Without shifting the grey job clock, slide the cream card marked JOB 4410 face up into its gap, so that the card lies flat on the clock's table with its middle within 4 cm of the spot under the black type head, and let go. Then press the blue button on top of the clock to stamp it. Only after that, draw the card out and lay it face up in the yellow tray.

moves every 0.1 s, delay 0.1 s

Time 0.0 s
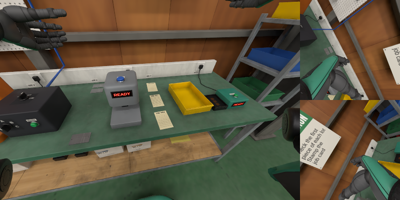C540 R548482344427498568567515573096t515488623i521606624m504606625r487607622l472604602e605554290 L435507342568501573568462437096t515512623i521394624m504394625r487393622l472396602e402575261

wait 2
Ri501500500r500489501l500498501
Ri502500500m501500500r500458494l502476507
Rm502500500r502436467l506446496
Rm502500500r503448447l507438468
Ri501500500r502475456l504461454
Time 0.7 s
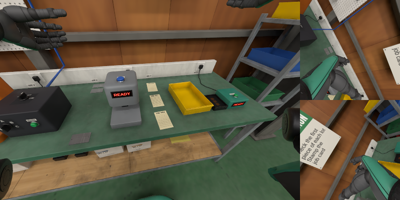C540 R548482344427498568567515573096t515488623i523605624m505606625r488551604l476564606e605554290 L435507342568501573568462437096t515512623i521394624m504394625r487393622l472396602e402575261

Rl502488462
hold
Ri500498501r500501495l501501494
R499504503500499498500t500506501i500492501m500494500
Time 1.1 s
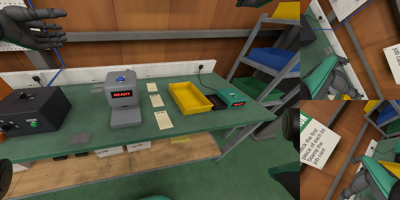C540 R548482344427498568567515573096t515488623i524605624m506606625r490539571l479539562e605554290 L435507342568501573568462437096t515512623i521394624m504394625r487393622l472396602e402575261

R497510507501499494500t500511501m500489500l500500499
R494518512502498489500t500508501m500495500
R492524515503497485500t500505500i500497500m500495500
R491529518503496483500t500505501i500497500m500497500r500500499
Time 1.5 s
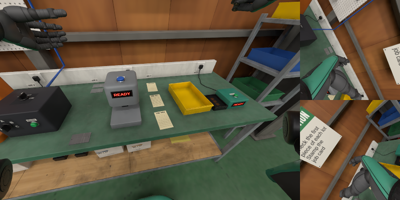C540 R546486347426503567567509574086t515497624i524597625m506598625r490540567l479539559e606557288 L435507342568501573568462437096t515512623i521394624m504394625r487393622l472396602e402575261

R490532519503496482500t500514501i500493501m500492500r500500497l500500498
R489535519503497481500t500503500i500499500m500499500r500500499l501500500
R489537518503497481500t500496500i500501500r500500501
R489539517503497482500t500492499l500500501e508507485
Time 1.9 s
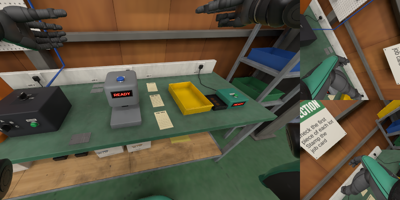C540 R542499354425519564563490577071t515506625i524592626m506593625r490540565l479539558e608562283 L435507342568501573568462437096t515512623i521394624m504394625r487393622l472396602e402575261

R490542517502496482500
R490544515503496481500
R490547513503496481500
R489549511503496482500
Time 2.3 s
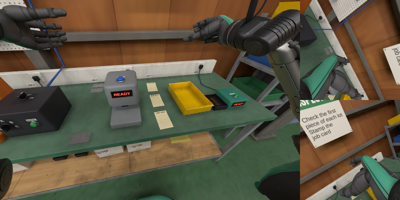C540 R538516361429536561554471579082t515499624i524595626m506595625r490540566l478539559e611564277 L435507342568501573568462437096t515512623i521394624m504394625r487393622l472396602e402575261

R490551509503497482500e506504485
R490552506503497481500
R491552503503497481500
R491552501503496481500
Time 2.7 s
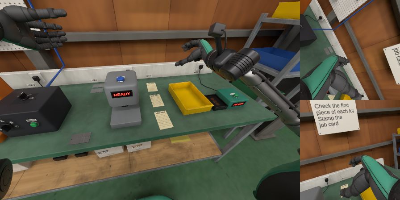C540 R534537364438550560540455580082t515498624i524595626m506595625r490540566l478539559e613567271 L435507342568501573568462437096t515512623i521394624m504394625r487393622l472396602e402575261

R492551499503496482500
R493551497502496482500
R493550494502496481500e502504491
R494548492503496481500e502502491
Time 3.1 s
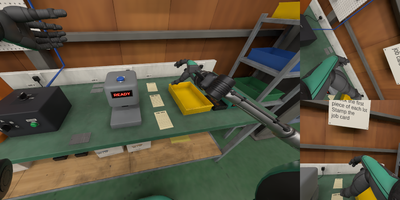C540 R531558364449562559523444579082t515498624i524595626m506595625r490540566l478539559e614570266 L435507342568501573568462437096t515512623i521394624m504394625r487393622l472396602e402575261

R495546490503496481500e502503491
R496543489503496482500e501504492
R496542488503497482500e500505493
R497539488503497482500e499505493
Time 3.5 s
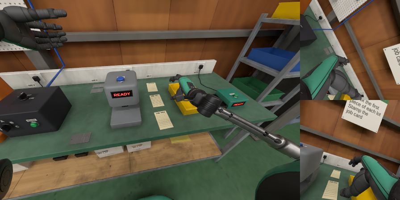C540 R530579360466572560500436577082t515498624i524595626m506595625r490540566l478539559e615572262 L435507342568501573568462437096t515512623i521394624m504394625r487393622l472396602e402575261

R497536488502496483500
R498531489502497485500
R499524492502498488500
R500515495501499493500
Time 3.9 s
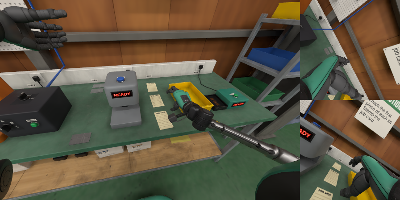C540 R529592357479576562484435575082t515498624i524595626m506595625r490540566l478539559e614574260 L435507342568501573568462437096t515512623i521394624m504394625r487393622l472396602e402575261

R500506498500499497500
hold
hold
hold
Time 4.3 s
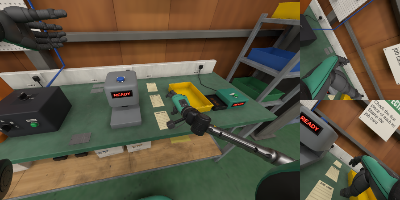C540 R529596355483577562479436574082t515498624i524595626m506595625r490540566l478539559e614574260 L435507342568501573568462437096t515512623i521394624m504394625r487393622l472396602e402575261

hold
hold
R500499500
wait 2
R499500501
R496504510498500499500
R491509522495500499500
R486513535493500498500
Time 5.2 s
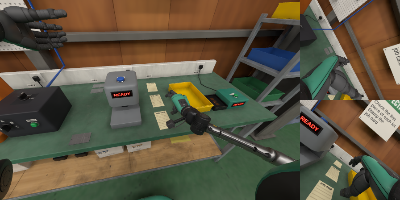C540 R529596357483577561479436574082t515498624i524595626m506595625r490540566l478539559e613575261 L435507342568501573568462437096t515512623i521394624m504394625r487393622l472396602e402575261

R482517543491500498500
R480519547490500497500
R480522547490500497500e464506540
R483526542492500497500e466504534
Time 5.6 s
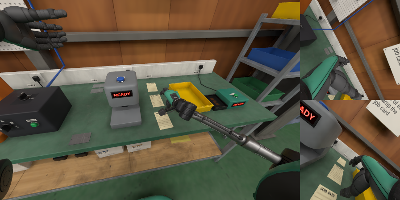C540 R521605374486585550477448582082t515498624i524595626m506595625r490540566l478539559e597581277 L435507342568501573568462437096t515512623i521394624m504394625r487393622l472396602e402575261

R487530535495500498500e469505524
R491530524497500499500e476507513
R496525514e484506505
R499515505
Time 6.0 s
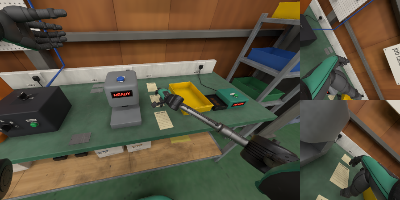C540 R516615386488589544476454586082t515498624i524595626m506595625r490540566l478539559e589583284 L435507342568501573568462437096t515512623i521394624m504394625r487393622l472396602e403575261

R500506501
hold
hold
hold
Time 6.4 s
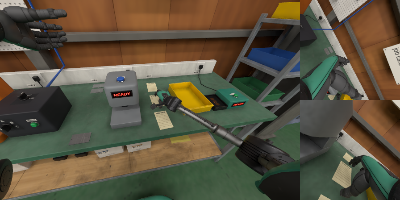C540 R516619388488589544476455586082t515498624i524595626m506595625r490540566l478539559e587584284 L435507342568501573568462437096t515512623i521394624m504394625r487393622l472396602e402575261

R500504500
R501512500
R501515499
R501511498
R501505495
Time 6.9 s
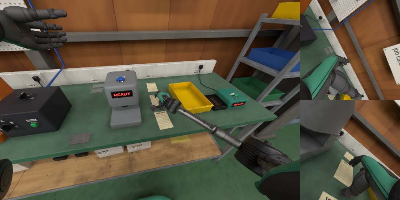C540 R516623388488589544476455586082t515498624i524595626m506595625r490540566l478539559e586585283 L435507342568501573568462437096t515512623i521394624m504394625r487393622l472396602e402575261

R502505490
R504504484
R505503478t500494500
R507503474t500493500
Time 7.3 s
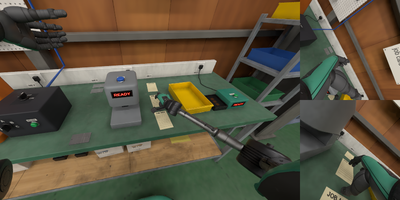C540 R517623384488589544476454586077t515503625i524595626m506595625r490540566l478539559e588586281 L435507342568501573568462437096t515512623i521394624m504394625r487393622l472396602e403575261

R507503473t500491499
R507504474t500490499
R506504474t500490498
R505504477t501490498
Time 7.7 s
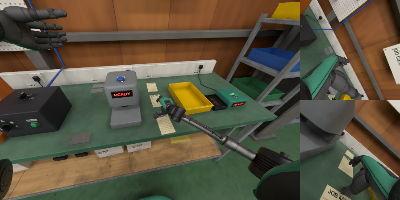C540 R519623375488589544476454586078t515502625i524595626m506595625r490540566l478539559e594587275 L435507342568501573568462437096t515512623i521394624m504394625r487393622l472396602e402575261

R505504482t501489498
R503504488
R502504493t500490498
R501504497
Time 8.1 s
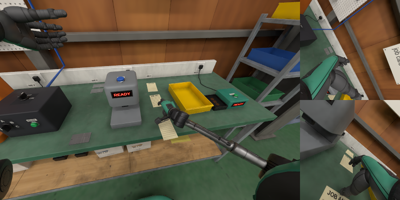C540 R521622367488589544476454586081t515499625i524595626m506595625r490540566l478539559e598586270 L435507342568501573568462437096t515512623i521394624m504394625r487393622l472396602e403575261

hold
Rt500491498
hold
R501498497t500503500i500496500m500494500
R502487494501500501500t500511500i500490500m500489500
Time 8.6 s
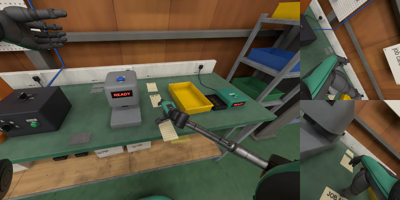C540 R521622367488589544476455586083t515497624i524594626m506594625r490540566l478539559e598586270 L435507342568501573568462437096t515512623i521394624m504394625r487393622l472396602e403575261

R505482483506499502500t500514501i500489500m500488500
R508487465512498504500t500512500i500490500m500488500
R511497449516497505500t500511500i500489500m500488500
R512501441518497507500t500510500i500489500m500488500e519502434
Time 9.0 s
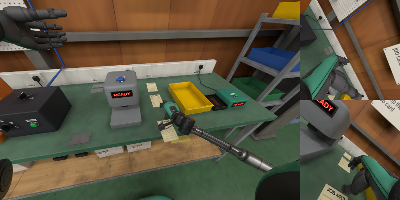C540 R523617358484584553476445580056t515511625i524582626m506581625r490540566l478539559e603585263 L435507342568501573568462437096t515512623i521394624m504394625r487393622l472396602e403575261

R511501444517497507500t500510500i500488500m500488500e509502430
R508502451516497506500t500509500i500487500m500488500e495507427
R509502457514498504500t500510500i500488500m500495500e490503433
R511506455513498504500t500510500i500493500m500494500e504488456
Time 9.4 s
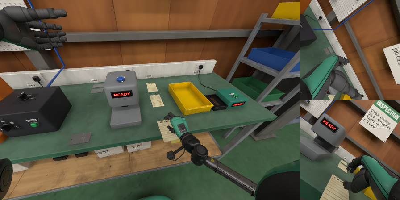C540 R528617338476568569479427565029t515522625i524567626m506566626r490540566l478539559e607586236 L435507342568501573568462437096t515512623i521394624m504394625r487393622l472396602e402575261

R512505452515497504500t500505499i500495499m500496499r500500499e520474482
R510512455516497505500t500501500i500499500m500498500e520477498
R509526465515498506500t500502500i500499500m500499500e505495504
R506535477512499505500t501516495i499492497m500493497r500501499l501500499
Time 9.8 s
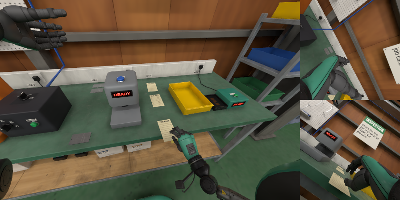C540 R532620321470552580482414548018t515529624i524561626m506562625r490540566l478539559e612579225 L435507342568501573568462437096t515512623i521394624m504394625r487393622l472396602e402575261

R503535486509499503500t500501500i500500499m500499500r500500501l501500500
R501525492505499502500t499500500i500502500r500500501
Rl500500501
R500504499t500498501
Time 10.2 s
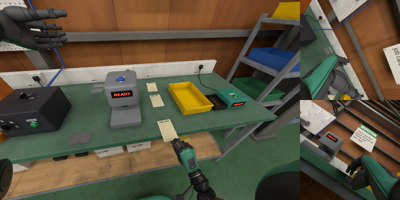C540 R533631315467541585485409538013t515533624i523561625m506561625r490540566l479539559e608584227 L435507342568501573568462437096t515512623i521394624m504394625r487393622l472396602e403575261

R500500500500500500500
hold
R500499501
R497499507
R495498514
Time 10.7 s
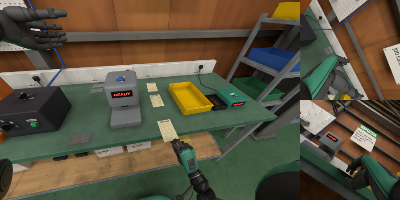C540 R533631316467541585485409538014t515532624i523561625m506561625r490540566l479539560e608584228 L435507342568501573568462437096t515512623i521394624m504394625r487393622l472396602e402575261

R494497517501500500500
R494497516
R496498510
hold
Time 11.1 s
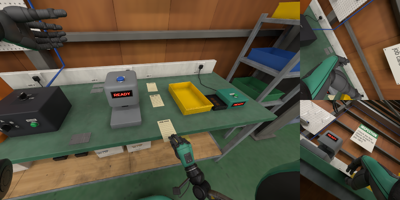C540 R531631322467540585486408538014t515532624i523561625m506561625r490540566l479539560e606587230 L435507342568501573568462437096t515512623i521394624m504394625r487393622l472396602e402575261

hold
hold
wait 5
Rt500505500i500496500m500495500
hold
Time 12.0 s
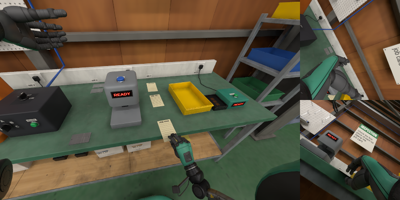C540 R531630322467540585485408538014t515532624i523561625m506561625r490540566l479539560e606587230 L435507342568501573568462437096t515512623i521394624m504394625r487393622l472396602e402575261

Rt500505500i500496500m500495500
Rt500505500i500495500m500495500
Rt500504500m500495500
Rt500504500i500495500m500495500
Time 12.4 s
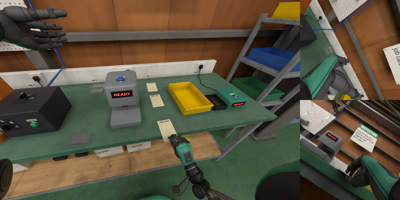C540 R531630322467540585485408538002t515538624i524556625m506555626r490540566l479539560e606587230 L435507342568501573568462437096t515512623i521394624m504394625r487393622l472396602e402575261

Rt500502499i500499499m500499499
Rt500506498i499498499m500498498r500500498l500500499
Rt501509496i499498498m500496497r500500497l501500497
Rt501508497
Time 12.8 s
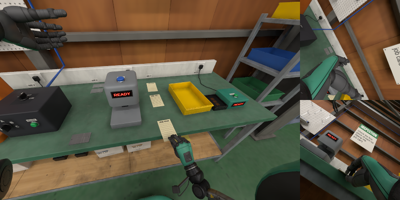C540 R531630322467540585485408538000t515540624i523554625m506554625r490540566l479539559e606587230 L435507342568501573568462437096t515512623i521394624m504394625r487393622l472396602e402575261

Ri500497499r500500497l501501497
R500499500r500500497l501500497
R499490502502500500500
R498477504504500501500r500500497l500500498
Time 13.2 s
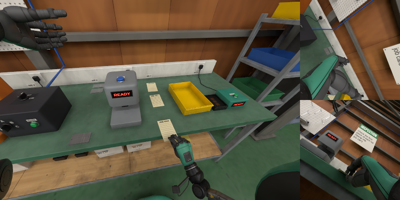C540 R531630322467540585485408537000t516541624i524554625m507553625r490540562l479540555e606587230 L435507342568501573568462437096t515512623i521394624m504394625r487393622l472396602e402575261

R493463507506500503500e502497499
R485456507508500504500i499497499r500501497l500500498e497502498
R470458506510501505500
R457465503510502505500r500501498l500501498
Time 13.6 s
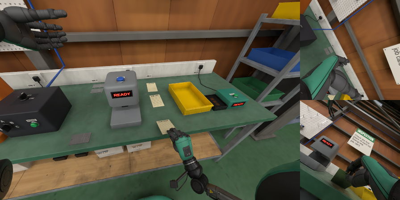C540 R525614325466529589490404527000t516541623i524554625m506553625r490540558l479540553e605588230 L435507342568501573568462437096t515512623i521394624m504394625r487393622l472396602e402575261

R447474501509502505500
R443481499507502504500
R441488498505501503500r499501499l500501499e452528503
R440493496e451524503
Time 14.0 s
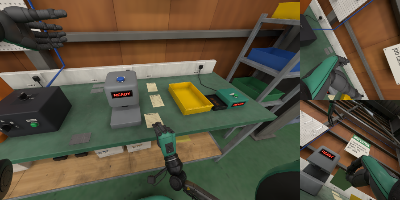C540 R506605325468519593496402518000t516541623i524554625m506553625r490541557l478541552e593597231 L435507342568501573568462437096t515512623i521394624m504394625r487393622l472396602e403575261

R440497495e452520505
R440499496501499500500r500502499e452516507
R443504499500499500500e455512513
R449509503498499499500e461508520
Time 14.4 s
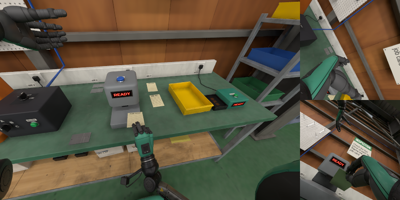C540 R480604324468517593497401517000t516541623i524554625m506553625r490543556l478541551e568607233 L435507342568501573568462437096t515512623i521394624m504394625r487393622l472396602e403575261

R464517511495500498500e471505519
R480522518493500498500e480503513
R492522519491499498500
R497516516490499498500
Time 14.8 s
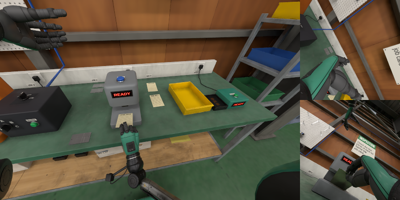C540 R469611329468523592495403523000t516541623i524554625m506553625r490543556l478541551e560608239 L435507342568501573568462437096t515512623i521394624m504394625r487393622l472396602e403575261

R499511512490500498500
R499508509490500498500e496499498
R499507508491500498500e498499500
R499506508491500499500e498500502
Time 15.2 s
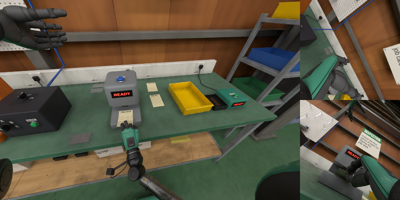C540 R468617334469538587493407537000t516541623i524553625m506553625r490543556l478541551e557608239 L435507342568501573568462437096t515512623i521394624m504394625r487393622l472396602e403575261

R499506508492500499500e497501501
R499504507493500499500e497500501
R499502504
hold
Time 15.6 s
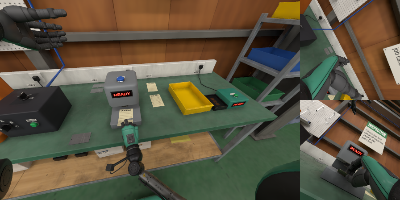C540 R468619336469545584492411545000t516541624i524553625m506553625r490543556l478541551e556608239 L435507342568501573568462437096t515512623i521394624m504394625r487393622l472396602e402575261

hold
R500500500
hold
Rt500503499i500498499m500498499
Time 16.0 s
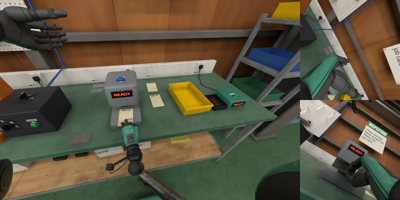C540 R468619336469546583491411545000t516541624i524553625m506553625r490543556l478541551e556608240 L435507342568501573568462437096t515512623i521394624m504394625r487393622l472396602e403575261

R500501500t500501500i500499500m500499500e502500504
R500501501497500497500t500499500i500501500m500501500e503500504
R499501502493499492500t500499500i500502500m500502500e500500499
R497500503491499490500t500498500i500503500m500503500e497500496
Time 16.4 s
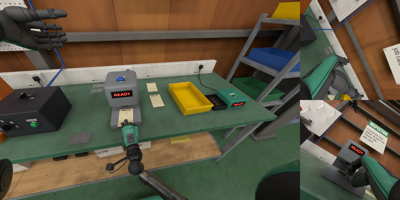C540 R468620337471551581487414549001t515539624i524554625m507554625r490543556l478541551e557608240 L435507342568501573568462437096t515512623i521394624m504394625r487393622l472396602e402575261

R497500504492499493500t500498500i500504500m500503500
R498500505495499497500t500492500i500508500m500509500r500499502l500499502e499500504
R499500505r500500504l501498505e502500509
R500500505r500499504l500499504e504500512
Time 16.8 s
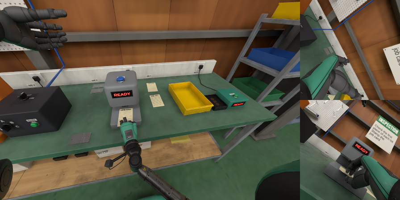C540 R467620339474558577481419555014t515532624i524561625m507562625r490542558l478540553e556608241 L435507342568501573568462437096t515512623i521394624m504394625r487393622l472396602e403575261

R500500505r500497504e503500510
R500500505r500497504l500500502e503500511
R499499505r500499504e503499511
R499500504500500499500r500501504e503499511
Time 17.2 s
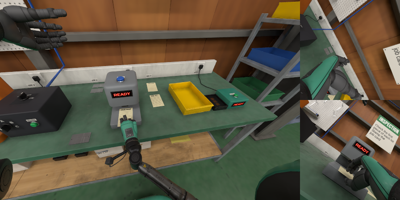C540 R467620340473558577481419555018t515530624i524563625m507564625r490540563l478540556e557608246 L435507342568501573568462437096t515512623i521394624m504394625r487393622l472396602e403575261

R499499505r500500502l501500502e503498511
R500501505r500500502e503499511
R500499505e503498511
R501501499l500500501e499501496
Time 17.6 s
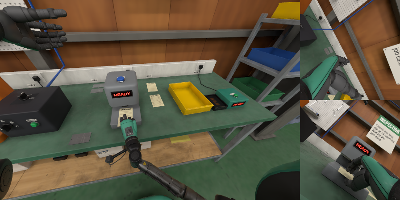C540 R466620342474559577481419555020t515529624i524563625m507564625r490540566l479540558e558607250 L435507342568501573568462437096t515512623i521394624m504394625r487393622l472396602e402575261

Rt499502500
hold
Rl500499501
hold
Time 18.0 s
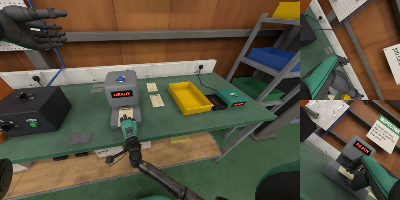C540 R467620341474559577481419555019t515529624i524563625m507564625r490540566l478539559e558608248 L435507342568501573568462437096t515512623i521394624m504394625r487393622l472396602e403575261

Rt500501500
Lt505497501i500497499m500499500
Lt534476501i501487494m500492499r500497499
Lt557446489i503478488m500478495r499488496l498496497
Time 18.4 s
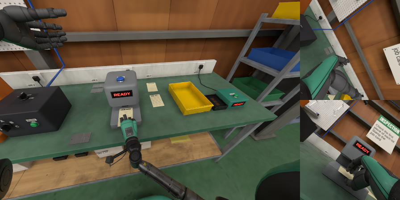C540 R467620341474559577481419555019t515529625i524563625m507564625r490540566l478539560e558608248 L435507342568501573568462437096t524507625i521391623m504392625r487393621l472396602e403575261

Lt553420469i505468477m500465486r497476488l494493495
Lt516411454i505474479m500468484r496472484l491487489
Lt486433461i503485486m501479486r497480487l490484486
Lt477463478m501490491r498490492l493489489
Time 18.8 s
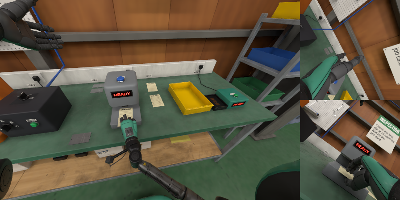C540 R467620341474559577481419555019t515529625i524563625m507564625r490540566l478539560e558608248 L435507342568501573568462437046t578420588i526361603m504356611r484366608l466388597e402575261

Lt489490496i499502502m500497496
Lt496505505i493521516m499519512r500508505l499499499
Lt494520512i490553525m499567518r502549517l502520511
Lt482533511i493576519m501598486r505589496l510560508
